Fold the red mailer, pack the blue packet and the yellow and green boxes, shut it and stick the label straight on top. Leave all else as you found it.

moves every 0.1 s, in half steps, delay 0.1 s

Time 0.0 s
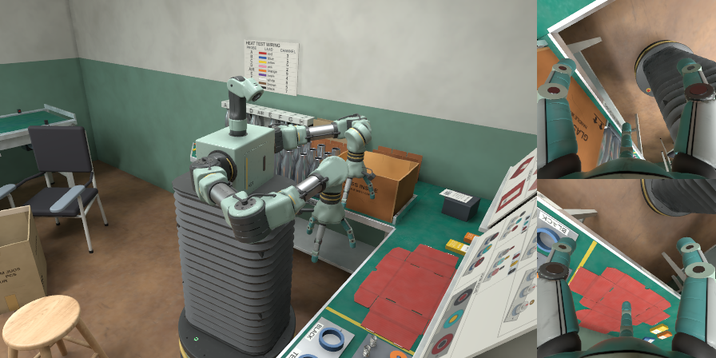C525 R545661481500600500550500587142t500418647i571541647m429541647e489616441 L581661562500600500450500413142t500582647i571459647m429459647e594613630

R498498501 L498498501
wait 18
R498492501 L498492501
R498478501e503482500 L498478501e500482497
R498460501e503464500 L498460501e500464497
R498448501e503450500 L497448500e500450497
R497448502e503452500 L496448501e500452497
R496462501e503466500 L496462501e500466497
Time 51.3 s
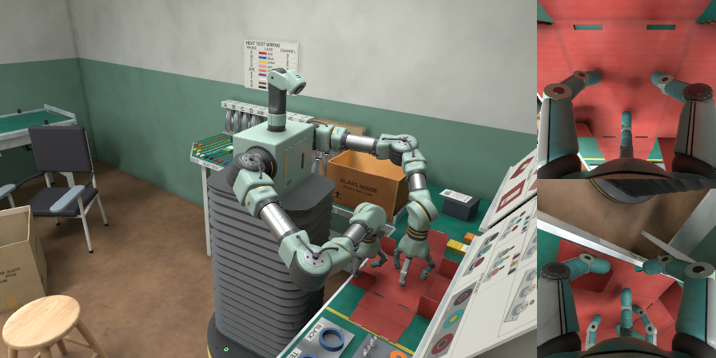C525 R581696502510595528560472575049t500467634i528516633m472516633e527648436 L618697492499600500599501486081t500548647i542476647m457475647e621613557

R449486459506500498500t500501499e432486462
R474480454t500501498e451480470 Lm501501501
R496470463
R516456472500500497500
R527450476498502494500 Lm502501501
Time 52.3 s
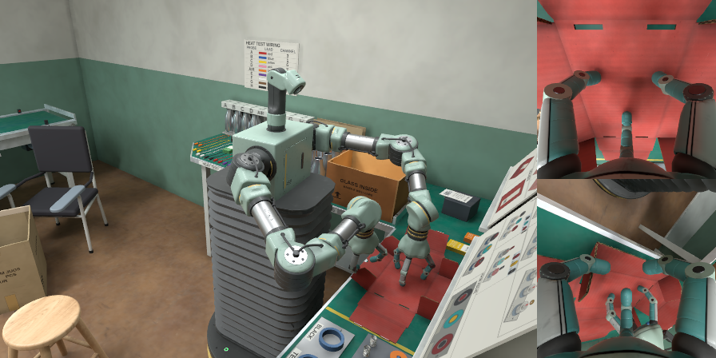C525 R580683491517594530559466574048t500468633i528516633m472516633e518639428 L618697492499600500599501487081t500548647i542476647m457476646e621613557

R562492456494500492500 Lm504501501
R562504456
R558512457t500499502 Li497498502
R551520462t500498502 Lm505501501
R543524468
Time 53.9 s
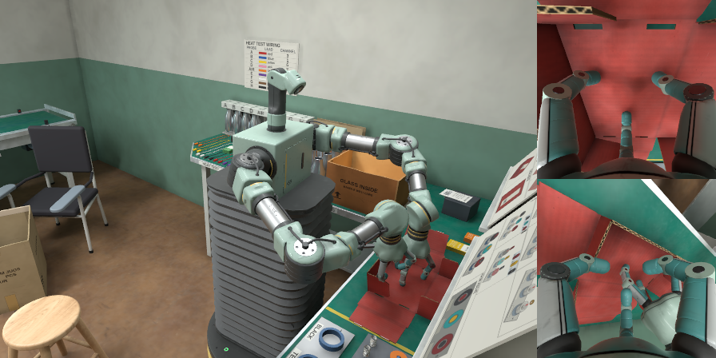C525 R596680479521594527558466574049t500466634i528516633m472516633e523635429 L618697492499600500599501487081t500548647i543476647m457475647e621613557

R455494390484500512500t500502499 Lm508503501
R445516377483500514500t500502498
R437534379484500512500 Li494498501
R430546384486500511500 Lt500500499m508503500
R424558395487500510500
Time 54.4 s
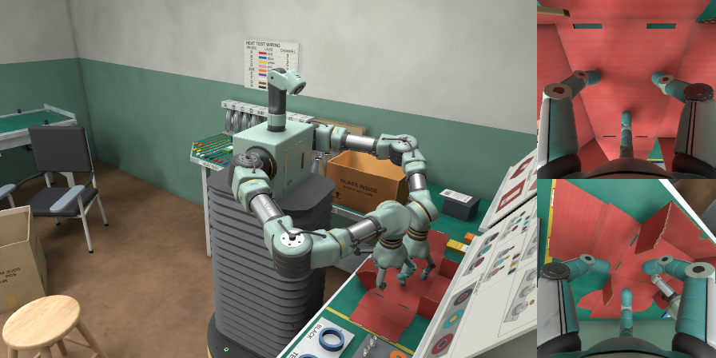C525 R586678457514598517560478577048t500468633i528516633m472516633e511628423 L618697492499600500599501486081t500548647i543476647m457476647e621613557

R424568407489500509500
R438578432491500507500 Lt500500501m509503500
R458580457 Lt500500501i493497502
R480562478 Li492497502
Li492497501
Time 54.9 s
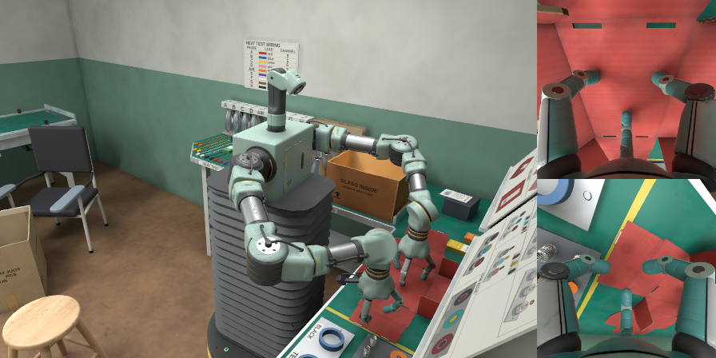C525 R574692441509599511561485578048t500468633i528516633m472516633e500632421 L618697492499600500599501486081t500548646i543476646m458476646e621613557

hold
Li491497501
hold
hold
R501506502
R501514502 Li490498501m509503501
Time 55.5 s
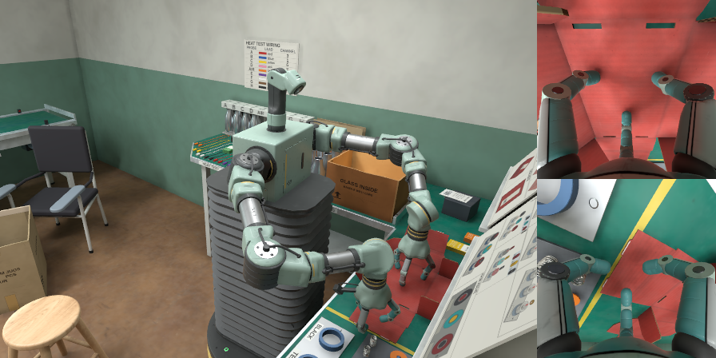C525 R573695440509599511561486578048t500468633i528516633m472516633e499633421 L618697492499600500599501486081t500548646i543476646m458476646e621613557

R502522503
R504524505
R505522506 Li489498501m510503501
R507518509
R510512513
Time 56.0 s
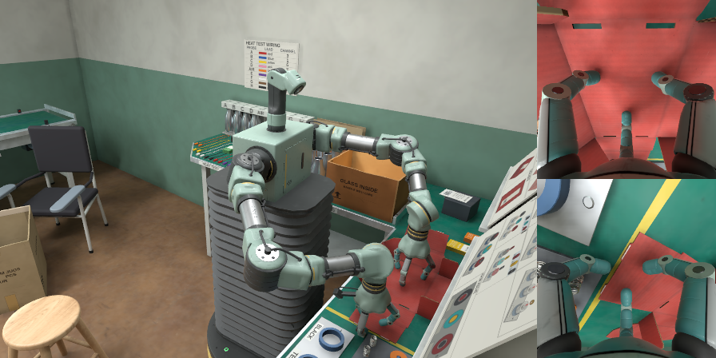C525 R574700441509599511561486578048t500468633i528516633m472516633e500635421 L618697492499600500599501486081t500548647i543476646m458476647e621613557

R512506516 Lm510503500
R512502516t500500501 Li488498501
R512500516503500500500
R509498511512500493500
R505494506522500485500
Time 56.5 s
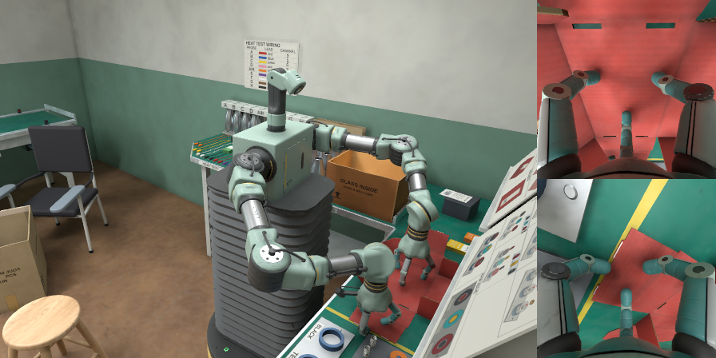C525 R576701443509599511561486578048t500468633i528516633m472516633e502636422 L618697492499600500599501486081t500548647i543476646m458476647e621613557

R500490503528500478500t500501500 Li487498501
R498486501531500475500
R500482500530500476500t500502499
R501478502528500478500t500503499
R502470503525500480500 Li486498501
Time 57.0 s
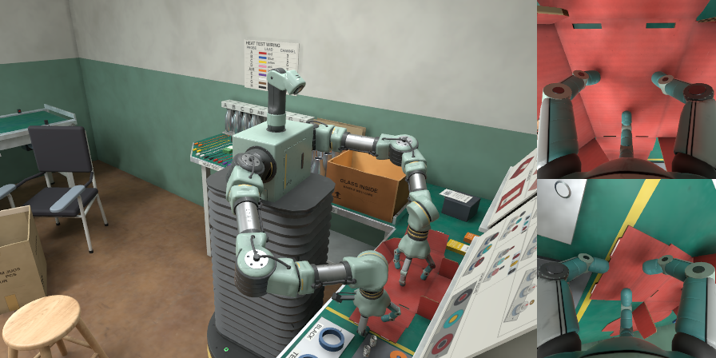C525 R576698444522593528557464574050t500465634i528516633m472516633e494639422 L618697492499600500599501486081t500548647i543476647m458476647e621613557

R505464506520500484500t500505498 Lm511503500
R507460509516498488500 Li486498500
R511458514511498491500t500506498
R515458522t500506498 Li485498500
R520460525t500507499
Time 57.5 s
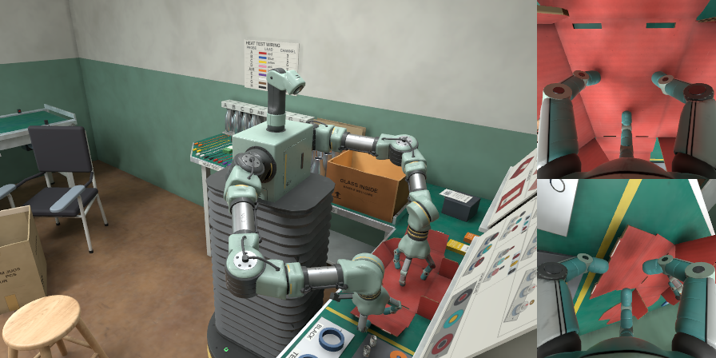C525 R576691444530587538554451569050t500465633i528516633m472516633e489639421 L618697492499600500599501486081t500548647i542476647m458476647e622613558

R531460529
R542462533t500506501
R547466539e545490502 Lm511502499
R542474540 Li486498500
R513474510t500498501
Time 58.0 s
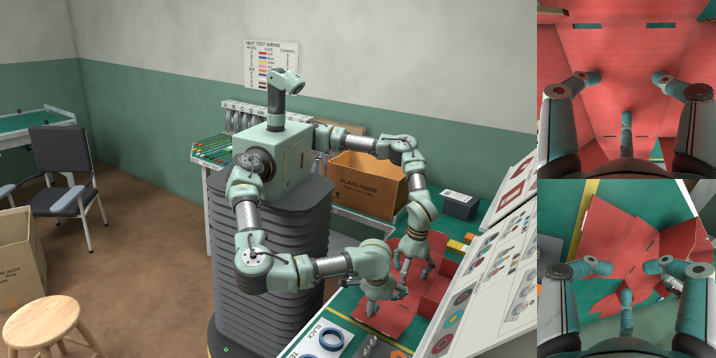C525 R582684450530587540553450569046t500472633i528516633m472516633e494637421 L618697492499600500599501486079t500548646i541475646m460476646e622613558

R480474475t500496500 Lt500501501m507502500
R456502445 Lm505502500
R448540434t500498499 Lm505502501
R456578445 Li488500501m504501501
R473596463 Lm503501501
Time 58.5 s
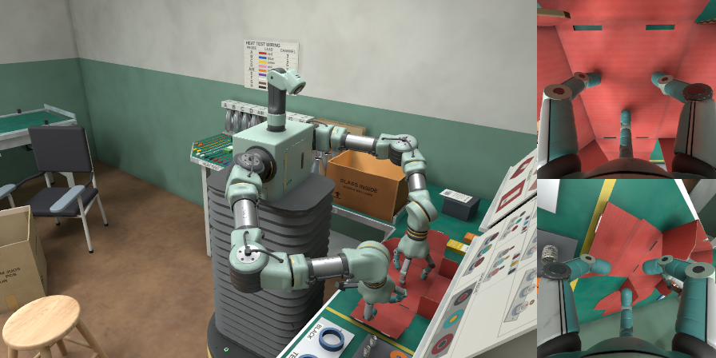C525 R578685443531587540553450569048t500468633i528516633m472516633e491635420 L618697492500600500599500486077t500548647i540475646m463477646e621613557

R494578492 Lt500502500m502501501
R514550517 Li489500500m501500501
R530516538 Lm500500501
R537498547 Li490500501m499500502
R545484556 Li490500501m499499502
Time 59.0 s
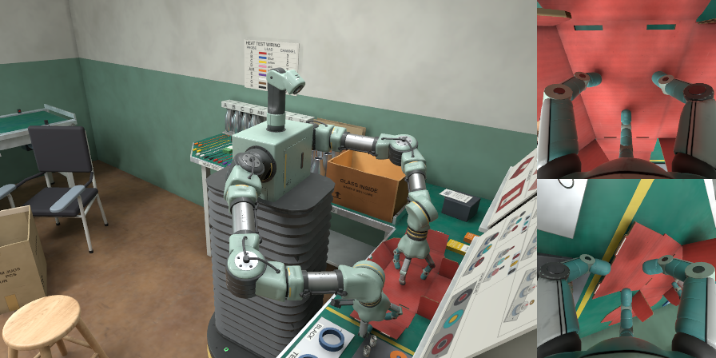C525 R577695442530587538554451569049t500466632i528516633m472516633e489640422 L618697492500600500599500486077t500549647i540476646m462478646e621613557

R551470567t500504501 Lm498498502
R557450575502498499500t500512500 Li490499501m496497502
R558436579t500520498 Lt500499500m493496502
R558430582498498501500t500527496 Lt500498500m489494502
R557436585495496504500t500531493 Li487497501m486492503
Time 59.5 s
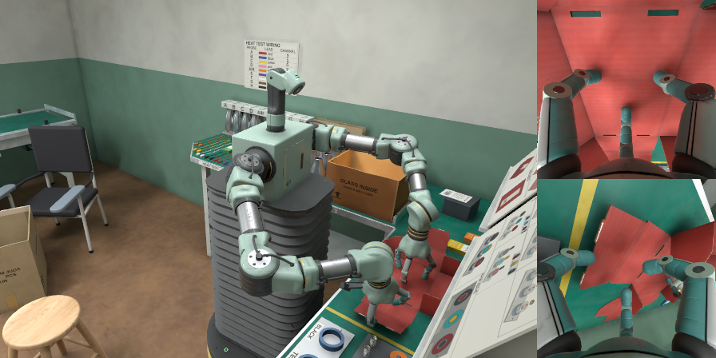C525 R584687450529589536555454570062t500447638i528516633m472516633e497638422 L619697493500600501599500486074t500550647i543478647m469481645e622613558

R557448585493496508500t500531492 Lt500497500i486496500m484491502
R556466576492498509500 Li487495500m482490502
R547462559489502509500t500498500 Lm481490502
R542470556486502508500t500492503 Lt500499501m480490502
R541480557487500510500t500490504 Li488497501m480490502
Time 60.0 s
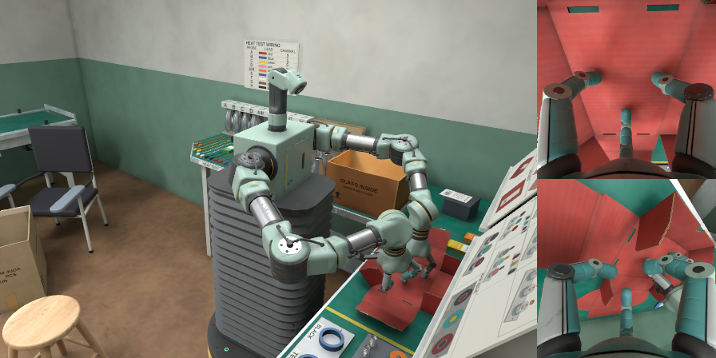C525 R595678465523593530556462573043t500476631i528516633m472516633e514633425 L619697493500600501599500486074t500548646i541476646m465479645e622612558

R540482553489500509500t500494502 Li489496501m479489502
R526464533491500507500t500497500 Lm478489501
R512436508493500503500 Lm478489501
R513418484489502493500 Lt500499500m479489501
R528422470486504483500 Li491496501m481490500
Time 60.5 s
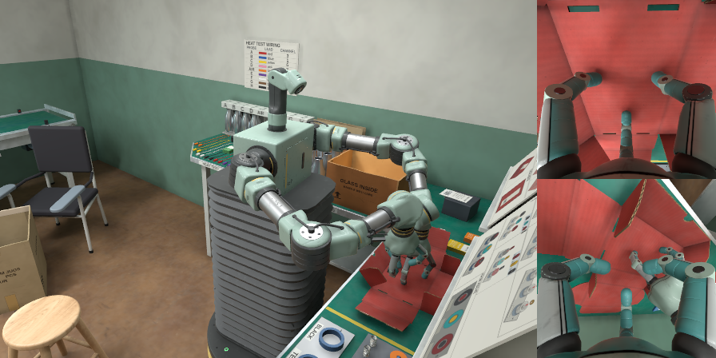C525 R601669472519596522558471576048t500468633i528516633m472516633e526624429 L619697493500600500599500486079t500548647i540476646m458476646e622612558

R552462456483504475500 Lt500499499
R576506444480504472500
R590542436480504472500 Li492496501m486493500
R596558434479506471500 Lm489494501
R597564433478506472500 Lm490494501
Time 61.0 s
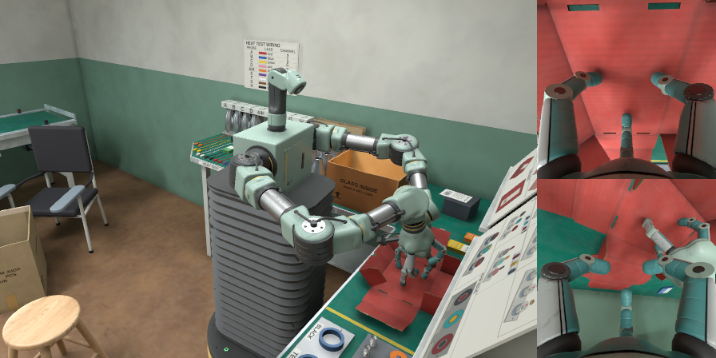C525 R613667463534593511556470578048t500468633i528516633m472516633e528623430 L619697493499600500599501486082t500547646i540477646m453473646e622613558

R597566433478506472500 Li492495501m491495501
R597566433478506472500 Li493495501m492495501
R593564436480506472500 Lt500501500m493496501
R567546452485504478500 Lm494496501
R539528472 Lm495497501
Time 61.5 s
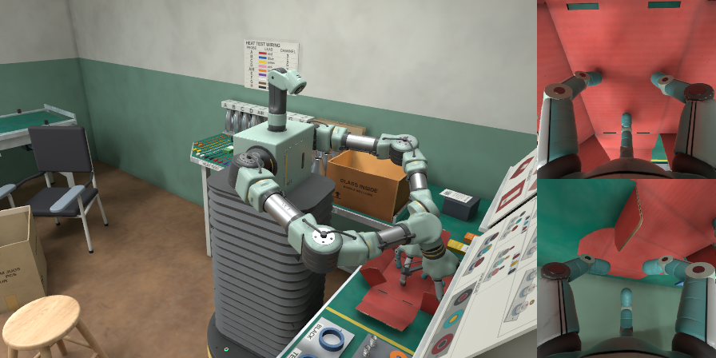C525 R633680450551586497553471580048t500468633i528516633m472516633e534633435 L619697493499600500599501486082t500547646i541477646m454474647e622613558

Lt500501501m496497502
hold
Lt500498500i494500500m501500500
Lt500494499i491503499m507504499
Lt500491499i489505499m510506499
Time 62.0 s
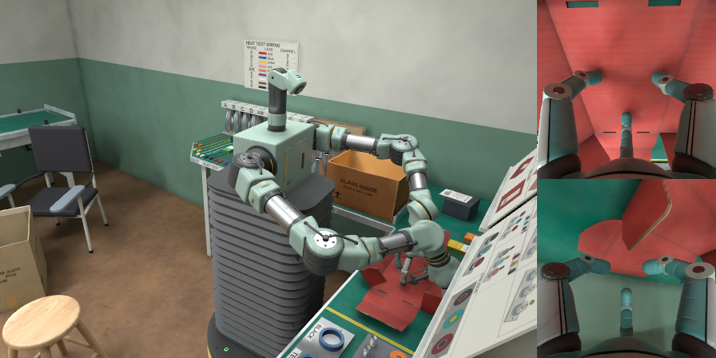C525 R636682447554584495553471580048t500468633i528516633m472516633e535636437 L619697493499600500599501486082t500548646i542477646m455474647e622613558

hold
Lt500494500i490503500m510505500
R500500500 Lt500498500i492501500m508504500
Lt500499500i494500501m506503501
Lt500501500i496499501m505502501
R499500498 Lm504501501
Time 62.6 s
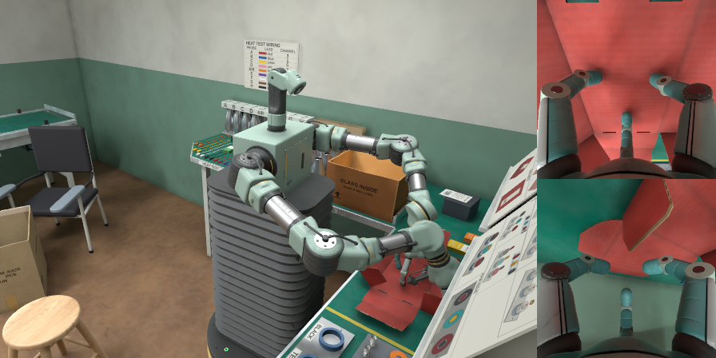C525 R636682447554584495553471580048t500468633i528516633m472516633e535636437 L618697492500600499599500486078t500545646i542479645m457476645e622613558

Lt500501501i497498502m503501501
Lt500502501i498498502
hold
R478492507505498503500e488490489 L498516504m502501501
R441476519517494509500e461482470 L498492501
R403460529530492515500 L505482509
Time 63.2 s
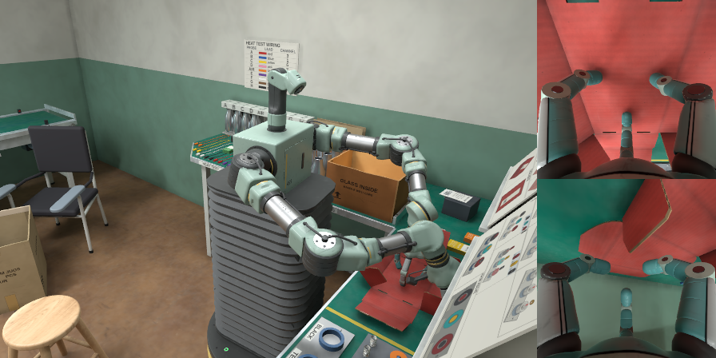C525 R634682447554584496553470580048t500468633i528516633m472516633e535636436 L618697492500600500599500486078t500545646i542479645m457476646e622613558

R378450536536488520500 L517482525500498500500i499498501
R365450536539488520500 L522490534t500502500i500498500m501500500
R360456533539486520500 L518506532i501499500
R359478515536488520500 L508522519
R360506491533490519500 L502532509
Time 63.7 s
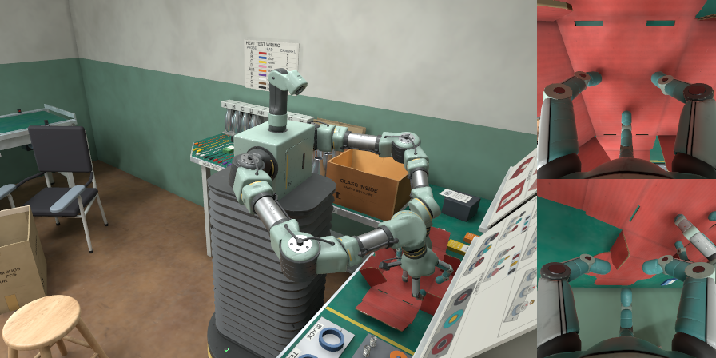C525 R608674454541588522551457574048t500468633i528516633m472516633e515632425 L621697496500600500599500487079t500548646i541476646m458476646e624612562

R364530471529492518500 L500530503
R369548458525492516500 L500530503m500500501
R387562452520494512500
R412578450515494509500
R439588459 L499530506i500500502m499501502
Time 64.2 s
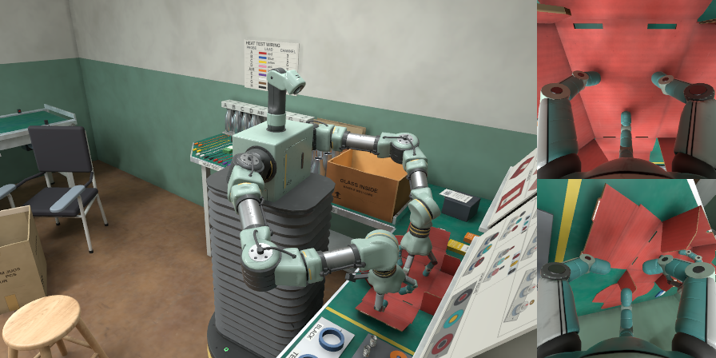C525 R583683447532587538552450569048t500468633i528516633m472516633e495636421 L621697496500600500599500488080t500548646i542476645m459475646e624612562

R465592472 Li499500502
R489578493 Lt500501501
R510554515
R526526533 Li499500502m498502502
R535506547
